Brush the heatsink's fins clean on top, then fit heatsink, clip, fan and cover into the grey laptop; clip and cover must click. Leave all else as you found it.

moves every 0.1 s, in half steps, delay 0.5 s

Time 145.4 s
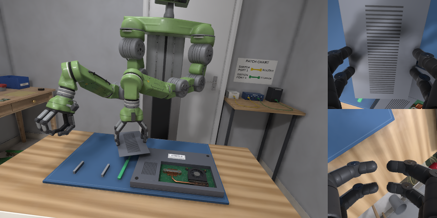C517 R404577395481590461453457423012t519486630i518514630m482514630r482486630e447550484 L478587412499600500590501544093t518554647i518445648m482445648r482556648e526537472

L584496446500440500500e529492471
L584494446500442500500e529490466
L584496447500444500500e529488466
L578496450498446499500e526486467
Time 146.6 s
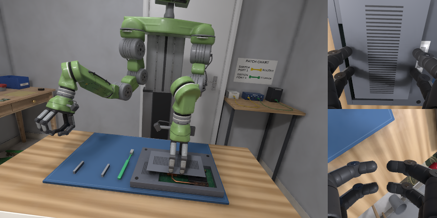C517 R404577395481590461453457423012t519486630i518514630m482514630r482486630e447550484 L521588383499600500506500600093t518554647i518445648m482445648r482556648e542532458

L520498489
L536500480
L548502472498502499500
L544508477
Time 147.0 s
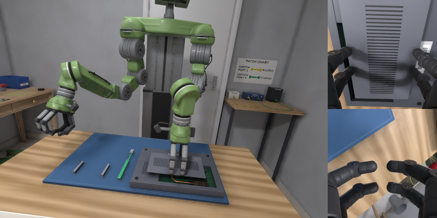C517 R404577395481590461453457423012t519486630i518514630m482514630r482486630e447550484 L521588383499600500506500600093t518554647i518445648m482445648r482556648e542533458

L524514488
L508518497
L501518503
L501516503
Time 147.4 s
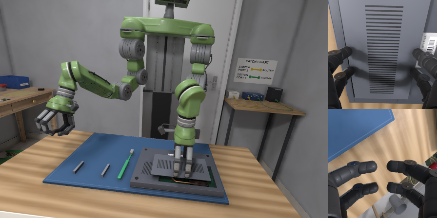C517 R404577395481590461453457423012t519486630i518514630m482514630r482486630e447550484 L528589379500600500507500600093t518554647i518445648m482445648r482556648e544532455

L500518504
L500526504
L500530504
L502532505
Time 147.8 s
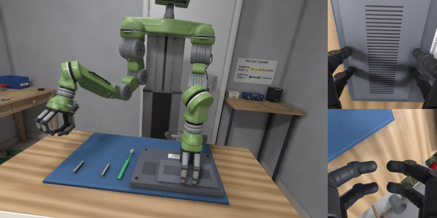C517 R404577395481590461453457423012t519486630i518514630m482514630r482486630e447550484 L531592377500600499507501600093t518554647i518445648m482445648r482556648e545533453

L502532505
hold
hold
L502516505t500480500i500530499m500530499r500468500
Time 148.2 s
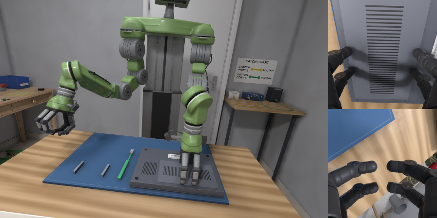C517 R404577395481590461453457423012t519486630i518514630m482514630r482486630e447550483 L531593377500600499507501600093t518555647i518445648m482445648r482557647e545533453

L502502505t500495503i500510503m500510503r500487504
L502500505t500511501i500488501m500488501r500509501
Lt500516500i500480499m500480499r500517499
Lt500518497i500476496m500476496r500520496
Lt500516495r500517495
Lt500506498i500497498m500497498r500505498
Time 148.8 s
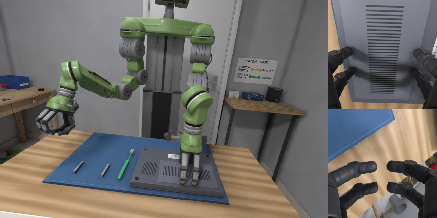C517 R404577395481590461453457423012t519486630i518514630m482514630r482486630e447550483 L531592377500600500507500600093t518555647i518446648m482446648r482557647e545533453

L501496503t500501500i500501500m500501500r500499500
L501486503t500497501r500497501
L501472507497500501500i500501500
L503450519488500502500m500501500
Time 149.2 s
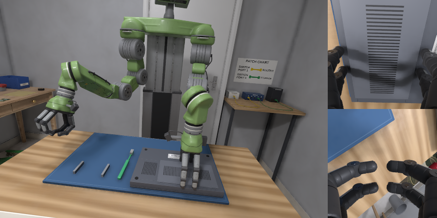C517 R404577395481590461453457423012t519486630i518514630m482514630r482486630e447550484 L531593377500600500507500600126t518574646i518424646m482424646r482576646e546533454

L506434533477500504500
Re499498497 L511418548467500506500e518530589
Re499496497 L514412557462500508500e521534599
L513412559462500508500
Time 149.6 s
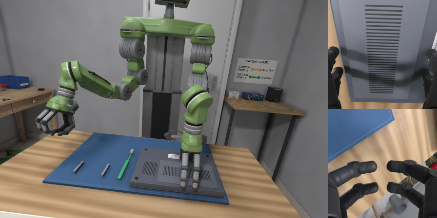C517 R404577395481590461453457423012t519486630i518514630m482514630r482486630e447550484 L531591377500600499507501600126t518575646i518425646m482425646r482575646e546533454

L511420552467500508500
L508442538474500505500
L506464524484500502500
L502484512
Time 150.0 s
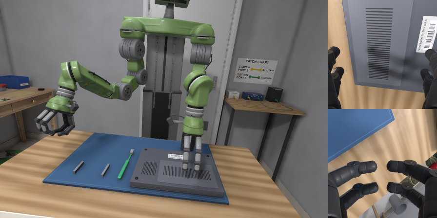C517 R404577395481590461453457423012t519486630i518514630m482514630r482486630e447550484 L532574385496597477507523597126t518574646i518426646m482426646r482575646e549538472

hold
L502498501
Le497518490
Le499518491
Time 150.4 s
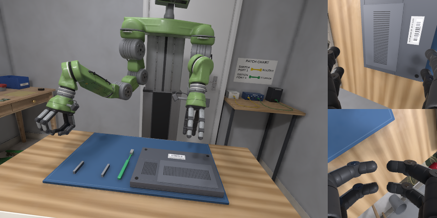C517 R404577395481590461453457423012t519486630i518514630m482514630r482486630e447550484 L534562393493591459505542591126t518574646i518426646m482426646r482575646e552541485

L501500503
hold
hold
hold
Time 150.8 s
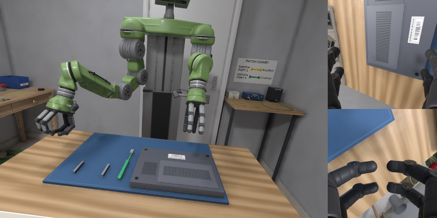C517 R404577395481590461453457423012t519486630i518514630m482514630r482486630e447550484 L534561393492591458506542591126t518574646i518426646m482426646r482575646e552541485

hold
hold
hold
hold
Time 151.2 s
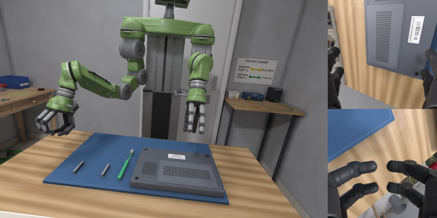C517 R404577395481590461453457423012t519486630i518514630m482514630r482486630e447550484 L534561393492591459506542591126t518574646i518426646m482426646r482575646e551542485

hold
hold
hold
hold
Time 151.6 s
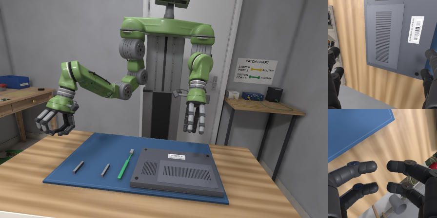C517 R404577395481590461453457423012t519486630i518514630m482514630r482486630e447550484 L534561393492591459506542591126t518574646i518426646m482426646r482575646e551542485

hold
hold
hold
hold
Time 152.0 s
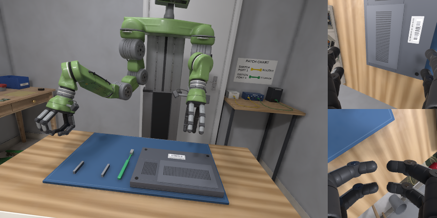C517 R404577395481590461453457423012t519486630i518514630m482514630r482486630e447550484 L534561393492591459506542591126t518574646i518426646m482426646r482575646e551542485

done
